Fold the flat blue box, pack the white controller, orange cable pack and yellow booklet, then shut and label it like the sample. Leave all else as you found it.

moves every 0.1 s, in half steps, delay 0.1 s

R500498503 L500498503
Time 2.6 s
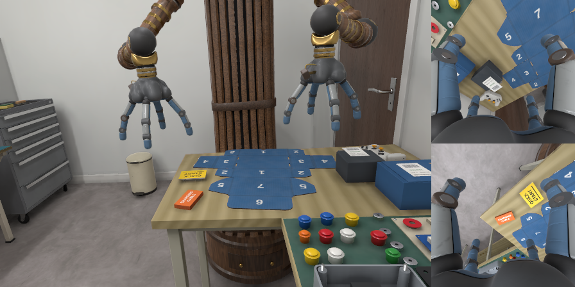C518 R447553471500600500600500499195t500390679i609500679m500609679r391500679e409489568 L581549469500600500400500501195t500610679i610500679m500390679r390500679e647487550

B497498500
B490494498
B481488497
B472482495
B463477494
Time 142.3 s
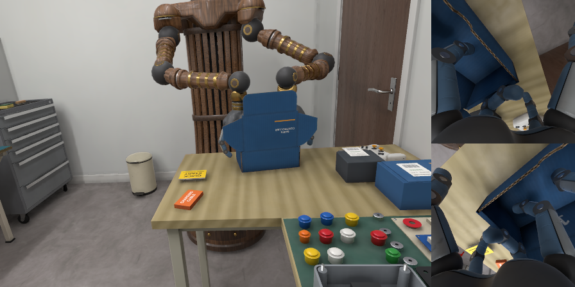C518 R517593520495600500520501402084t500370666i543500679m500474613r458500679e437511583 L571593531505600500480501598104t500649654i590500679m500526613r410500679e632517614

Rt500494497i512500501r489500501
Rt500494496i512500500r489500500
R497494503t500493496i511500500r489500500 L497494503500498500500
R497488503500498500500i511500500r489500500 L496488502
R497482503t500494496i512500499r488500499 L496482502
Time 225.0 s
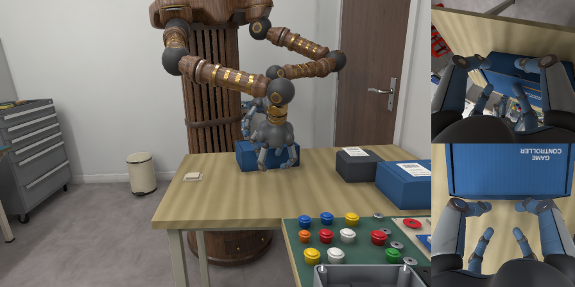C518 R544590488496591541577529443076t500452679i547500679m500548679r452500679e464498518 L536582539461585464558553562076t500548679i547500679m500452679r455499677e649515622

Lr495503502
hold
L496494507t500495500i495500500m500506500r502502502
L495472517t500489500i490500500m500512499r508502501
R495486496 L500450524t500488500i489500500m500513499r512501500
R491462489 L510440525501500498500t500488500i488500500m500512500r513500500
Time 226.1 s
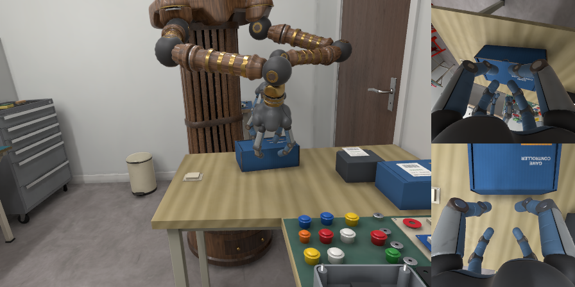C518 R540574482497593537577526441076t500452679i547500679m500548679r452500679e457488515 L549568541472589465561545565033t500528676i526500675m500475675r474500676e656502623

R487464539469496496500 L593484470501492477500t500502501i502500501m500498501r498500501
R489472546467494495500 L594484471503492476500t500498500i496500499m500503499r503500499
R489474549466494497500 L597486468503492476500t500508504i510500506m500490506r490500506
R490478545469496496500 L597486465501492477500t500504502i508500504m500491504r492500504e508452494
R492482536474496496500 L597488465498492477500t500505503m500492504r492500504e507454495
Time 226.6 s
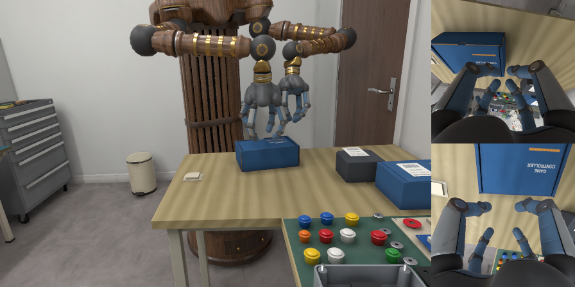C518 R536564491499600507580505440076t500452679i547500679m500548679r452500679e438478514 L577565532494594466564530570027t500525676i522500675m500479675r479500675e661488623

R495488524484498497500 L589490471492494479500
R498494511 L574498477479496484500
R499498504500498500500 L555508482470500489500
L540512487464504495500
L532514491462506498500
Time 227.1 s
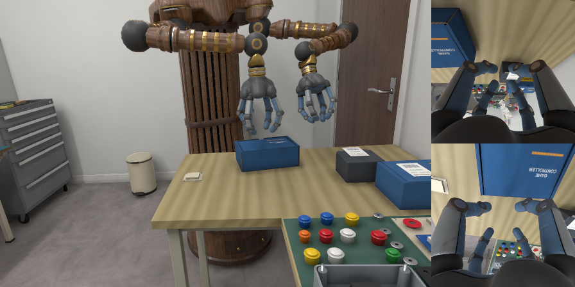C518 R535562495501600493581495442076t500452679i547500679m500548679r452500679e432475515 L600564524510588454566529570040t500530679i529500678m500471679r471500679e665484630

L528514492460506497500
L526514491460506497500e505570576
L526514491462506498500
L526516491462506498500
L526516488459506499500
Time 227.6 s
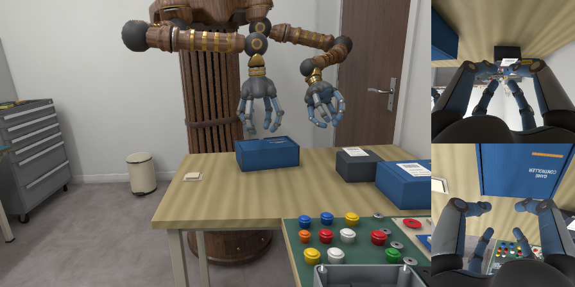C518 R535562496501600493581495442076t500452679i547500679m500548679r452500679e432475515 L609567519509567426570549552040t500530679i530500678m500471679r471500679e668500651

L524524484463506500500
L522538474472504499500
L520552465480502499500
L514560459490502499500
L509560460e471540472
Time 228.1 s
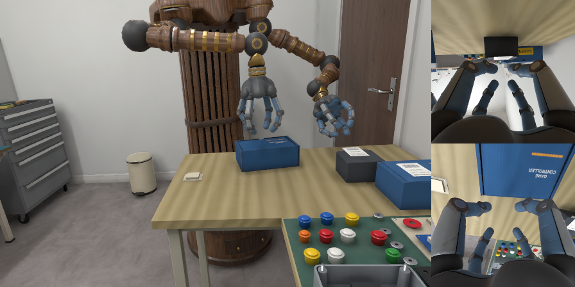C518 R535561496501600493581495442076t500452679i547500679m500548679r452500679e432475515 L617575512507544410573559534040t500530679i530500678m500471679r471500679e659524667

Re507494498 L508552464e474530469
L504536474e480522474
L498516490e489512485
Le495506493
hold
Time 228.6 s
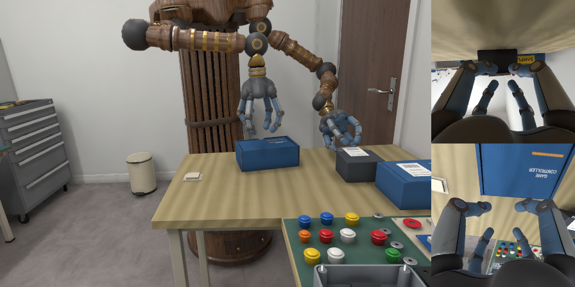C518 R535562495501600493581495442076t500452679i547500679m500548679r452500679e432474515 L620587504506542410573560533040t500530679i530500678m500471679r471500679e654531662

hold
hold
hold
R497500500 L496498499
hold
hold
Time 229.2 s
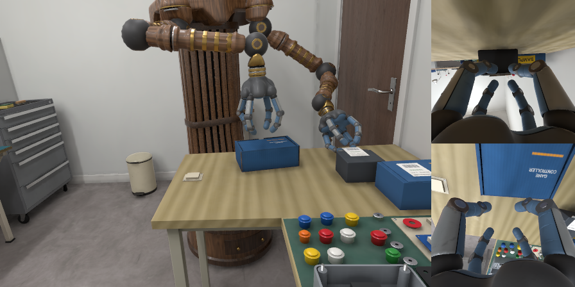C518 R535562495501600493581495442076t500452679i547500679m500548679r452500679e432474515 L619587504506542410573560533040t500530679i530500678m500471679r471500679e653532661

hold
L497498492t500495500i497500501m500504500r505500500
L495498482t500494500i496500501
L496498478t500494500i495500500m500505500r506500500
L497498476t500494500i494500500m500505500r506500500e495498469
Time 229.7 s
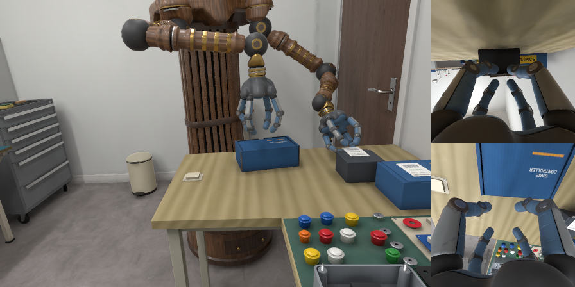C518 R535562495501600493581495442076t500452679i547500679m500548679r452500679e432474515 L619587501506542410573560533032t500525679i527500679m500474679r475500679e653532659

L496498478t500494500i494500500m500505500r506500500e495498469
L497496482t500494500i494500500m500505500r506500500e495498475
L498496490t500494500i494500500m500505500r506500500e496500483
Lt500494500i494500500m500505500r506500500e498500490
Lt500494499i494500499m500505499r507500499
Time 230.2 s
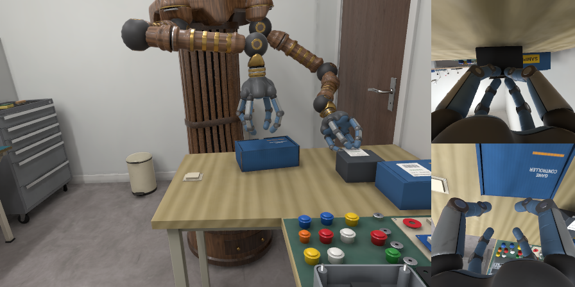C518 R535562495501600493581495442076t500452679i547500679m500548679r452500679e432474515 L618587496506542410573560533015t500516679i518500680m500481679r483500680e652531654

Lt500494499i493500499m500506499r507500499
Lt500499500i494500500m500501500r501500499
Li495500500
Rt500509503i493500501m500515502r485500502 L497500500t500500499i493500499
Rm500516502r484500502 Lt500492496i490500494m501509495r511500495
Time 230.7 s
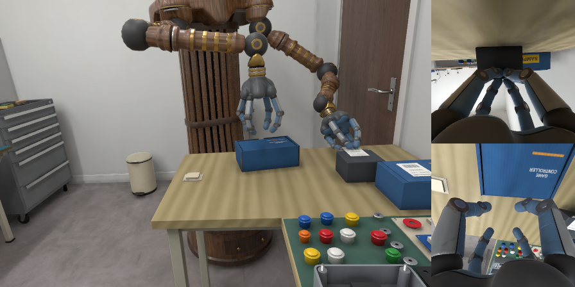C518 R535562495501600493581495442076t500453679i547500679m500548679r452500679e432474515 L618587496506542410573560533010t500513680i512500680m499484679r486500679e652531654

Rt500512501i493500501m500516502r484500502 Lt500481489i476500483m501524486r526500485
Rt500516497i493500501m500515500r485500500 Lt500473482i464500471m501536474r538501473
Ri493500501m500514500r486500500 L496502502500500500500t500473481i461501468m501536472r539502470
Ri492500500m500513499r487500499 Lr538502470
Rt500502500i490500498m500512498r488500498
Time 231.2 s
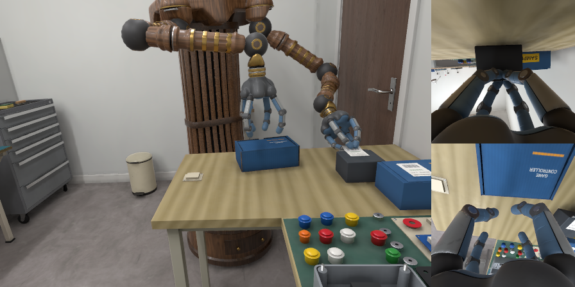C518 R535562495501600493581495442080t500474679i536500681m500574681r426500681e432474515 L619586495506541409573560532002t500509678i509499679m499488677r489498678e652532654

Ri490500498m500509498r491500498 Lt500494496i488501493m501509495r512502493
Lt500484490i474501482m501523485r525502483
Lt500475482i462501469m501535473r538501470
hold
hold
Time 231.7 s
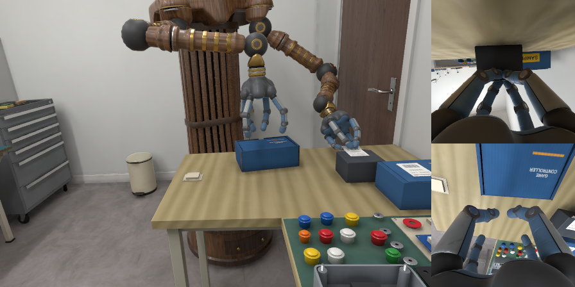C518 R535562495501600493581495442090t500475679i525500679m500584679r416500679e432474515 L619586495506541409573560532001t500509678i509499679m499488677r489498678e652532654

R497498503500502500500 L498496511
R496498505500504500500 L499488520
L500480527e515482510
L501474530r537501470e515482513
L502468525i461500468e514482512
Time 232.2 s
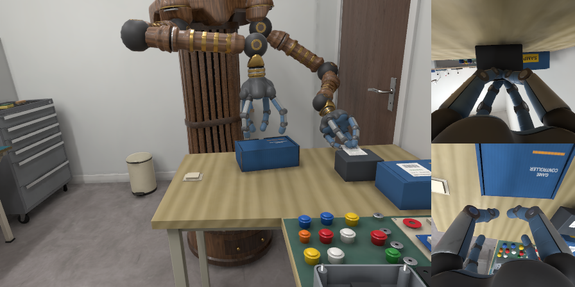C518 R535562495501600494580495441090t500475679i525500679m500585679r416500679e432474515 L618586498506543410573560533000t500509678i510500679m499489677r490499678e653531655

L502468523e512484511
L500466524e511486512
L499468526e509490514
L499470523e509490511
L496484520i462501469e506492508
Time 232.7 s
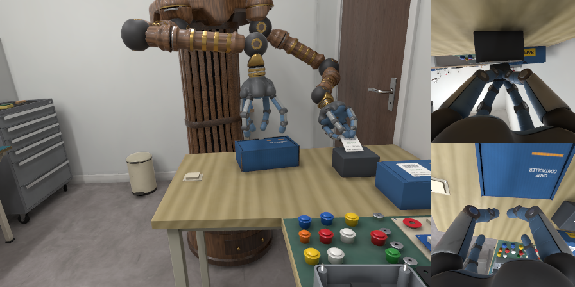C518 R535562496501600493580495441090t500475679i525500679m500585679r416500679e432474515 L619578504506542410573560533000t500509678i509499679m499490677r490499678e657526661

L489478525t500480486i468501476m501527480r530501477e508490512
L485468535t500483488i472501480m501523484r527501481e510488519
L476464543e510488522
L465464543t500480486i468501476m501527480r530500477e505494518
L446470540500498500500t500477484i465501473m501530477r534500474e496510507
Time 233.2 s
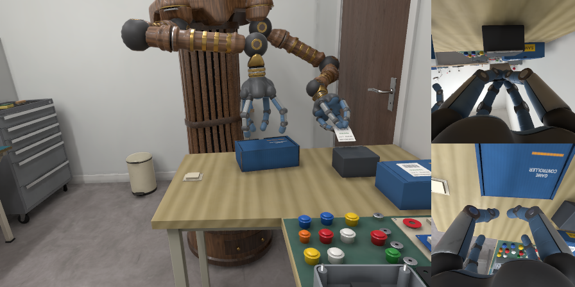C518 R535562496501600494580495441090t500475679i525500679m500585679r416500679e432474515 L614570513506542409573560533000t500509678i509499679m499490677r490500678e659523667

L426478536500496500500t500475482i462501469m501533474r537500471e483526495
L412486534500494500500e471542485
L403492532500494500500
L399496531500494500500
L397496530500494500500
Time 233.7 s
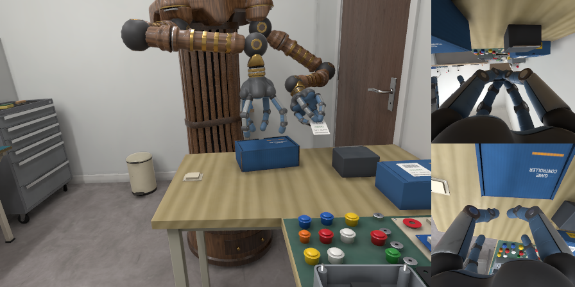C518 R535562496501600493580495441090t500475679i525500679m500585679r416500679e432474515 L593566523510542410572560536000t500509678i509499679m499490677r490500678e654531666

L399494531500494500500t500477484i465501473m501530477r533500474
L400494532500494500500t500478485i466501474m501529478r532500475
L399494534500494500500t500482488i472501480m501523484r527500481e436552458
L400494532501494498500e432552456
L399494531501494498500
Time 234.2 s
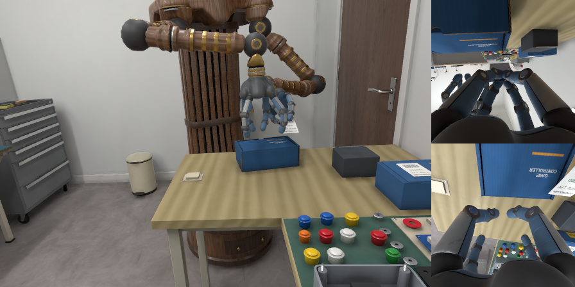C518 R535562496501600493580495441090t500475679i525500679m500585679r416500679e432474515 L565565531515543411569560540000t500509678i509499679m499490677r490500678e638547657

L399496531500494500500
L400494532500494500500
L404496528500494500500
L419510511
L437524490500498500500
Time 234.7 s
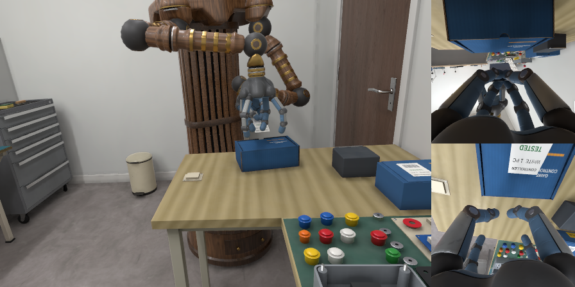C518 R535562496501600493580495441090t500475679i525500679m500585679r416500679e432474515 L538564538520544412567559545000t500509678i509499679m499489677r490500678e614562648

L466530473500498500500
L491530468t500481487i470501478m501525482r529500479
L501518480t500478485i467501474m501529479r532500476
Lt500476483i463501471m501532475r535500472
L502498501t500477484i465501472m501530477r534500474
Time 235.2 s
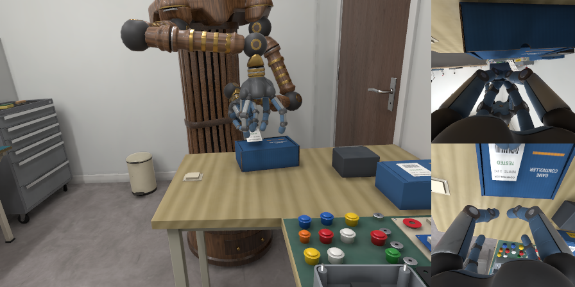C518 R535562495501600494580495441090t500475679i525500679m500585679r416500679e432474515 L531571532521544413567559546000t500509678i509499679m499490677r490500678e602567646

Lt500482488i472501480m501523484r527500481
hold
hold
R503498503 L503498503
L505498504
R502498504
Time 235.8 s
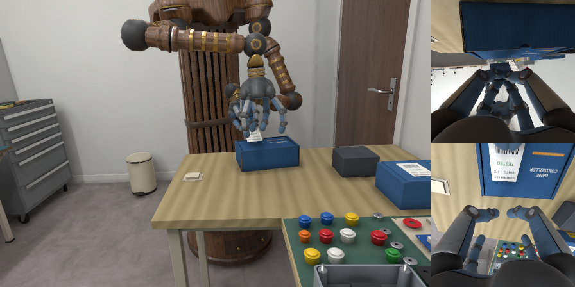C518 R535562495501600493580495441090t500475679i525500679m500585679r416500679e432474515 L531571532521544413567559545000t500509678i509499679m499489677r490500678e603567646

hold
hold
hold
R501508514507500501500 L502504489
R500518524514500502500 L503510476500498500500
R499526531520498504500 L501518474
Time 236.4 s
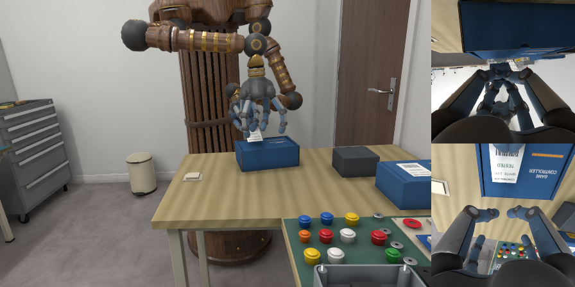C518 R535563497501600496580497441090t500475679i525500679m500585679r416500679e432475515 L532571531521544413567559545000t500509678i509499679m499489677r490500678e603566645

R498528536523498504500 L500522482t500480486i468501476m501527480r530500477
R500530537523500504500 L502524494t500481487i470501478m501526482r529500479
R501530533520500501500 L502524504t500482488i472501480m501523484r527500481
R502530523513498501500e511526502 L500516506
R499528513507500501500e513516501
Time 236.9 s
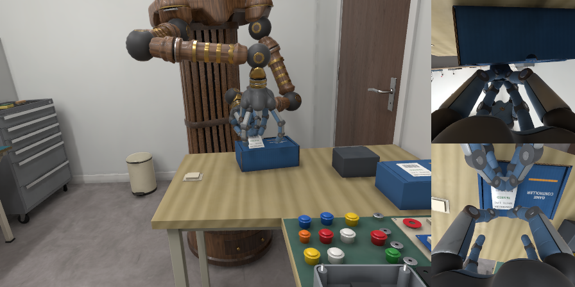C518 R534571506498599516581511442090t500475679i525500679m500585679r416500679e435483515 L532578526522544413566559546000t500509678i509499679m499490677r490500678e601567645

R499528510504500501500
R499530510
R499528507502500501500
R500522506
R502520504
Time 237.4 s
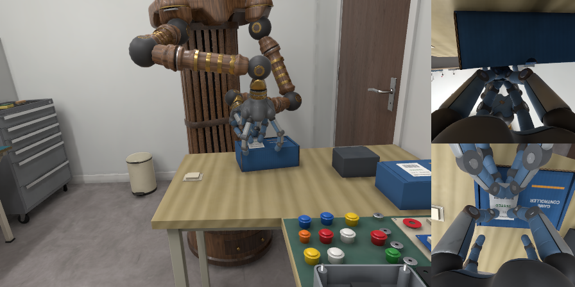C518 R534579508497598520581515443090t500475679i525500679m500585679r416500679e437488516 L532578526521544413567559546000t500509678i509499679m499489677r490500678e601567645

R500518503500500500500
R499512502 Lt500481487i470501478m501525482r529500479
Rt500501500
Ri501501501 Lt500478485i467501475m501528479r532500476
Lt500476483i463501471m501532475r535500472
